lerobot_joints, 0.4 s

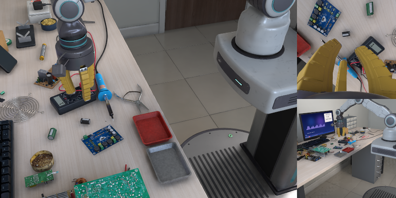R joints -1 54 71 55 109, 588 9 106, -1 0 -100, 95 -32 -1, 35. Torso joints 461. Camera 631 697 645, -24 -72 -65, -95 31 0
{"j1.pos": -0.9, "j2.pos": 54.4, "j3.pos": 71.3, "j4.pos": 54.6, "j5.pos": 109.3, "grip.pos": 35, "t1.pos": 461.3}

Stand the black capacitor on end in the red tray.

{"j1.pos": -1.1, "j2.pos": 55.9, "j3.pos": 70.2, "j4.pos": 53.8, "j5.pos": 113.5, "grip.pos": 34, "t1.pos": 461.3}
